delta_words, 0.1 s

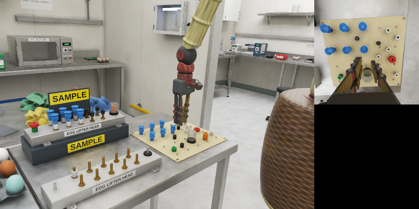R 125 381 992, 0 100 -1, 76 0 65, 27. Base. Camera 1319, 1 31 95, 100 -5 0

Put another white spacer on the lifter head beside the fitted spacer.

R right 25 down 9 away 27 tipaway 0 B500500500
